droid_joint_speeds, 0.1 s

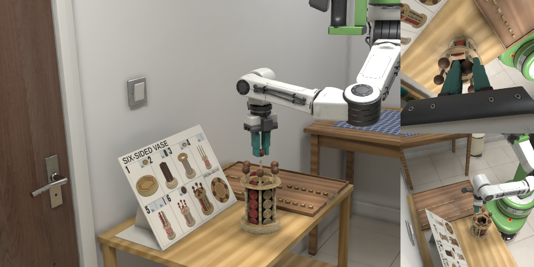R joints -96 68 88 106 -69 -97 -152, 654 266 232, 0 0 -100, -59 -81 0, 23. Torso joints 547. Base. Camera 29 1780 774, 47 -84 -28, -88 -48 -3

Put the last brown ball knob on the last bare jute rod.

[0.00, -0.04, 0.03, -0.03, 0.05, 0.03, 0.03, 0.78, 0.000, 0.000, 0.000, 0.00]
